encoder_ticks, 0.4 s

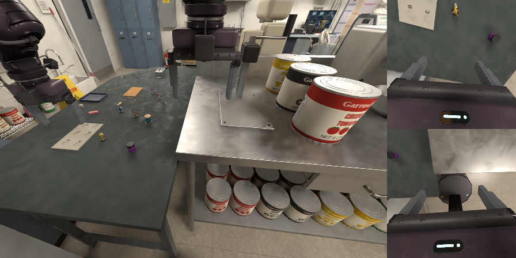R joints 170 -6 -143 81 -28 87 -171, 443 2 301, 0 0 -100, 0 -100 0, 110. L joints -19 146 12 82 -81 54 109, 474 431 184, 0 0 -100, 10 -100 0, 102. Torso joints 518. Base. Camera 139 6 440, 77 4 -63, 5 -100 0
3982,1983,415,2973,1734,3036,106,110,1827,3714,2189,2976,1130,2664,3285,102,518,0,0,2048

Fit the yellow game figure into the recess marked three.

3984,1983,417,2974,1733,3037,106,110,1616,3718,2267,2835,1209,2621,3483,50,518,0,0,2048
